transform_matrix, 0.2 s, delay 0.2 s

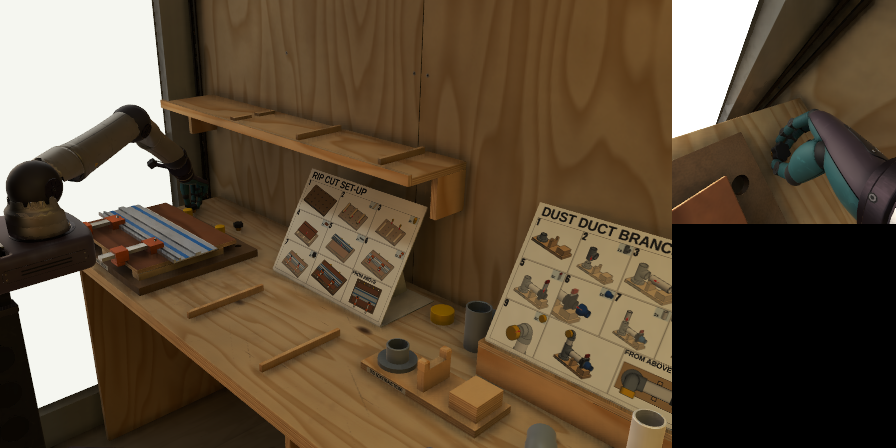R 683 428 23, 0 0 -100, 85 52 0, 23, tips 15 26 124, 24 65 125, 6 65 125, -10 43 56, -22 42 51. Base. Camera -380 -1495 811, 62 69 -37, 74 -67 -1
matrix: -0.524 0.852 0.001 0.683 0.852 0.524 0.001 0.428 0.001 0.001 -1.000 0.023; gripper: 0.023; thumb: 0.015 0.026 0.124; index: 0.024 0.065 0.125; middle: 0.006 0.065 0.125; ring: -0.010 0.043 0.056; little: -0.022 0.042 0.051
base: 0.000 0.000 0.000

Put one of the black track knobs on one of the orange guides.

matrix: -0.524 0.852 0.001 0.681 0.852 0.524 0.001 0.428 0.001 0.001 -1.000 0.066; gripper: 0.009; thumb: 0.016 0.039 0.121; index: 0.023 0.058 0.123; middle: 0.006 0.059 0.123; ring: -0.011 0.043 0.056; little: -0.021 0.041 0.052
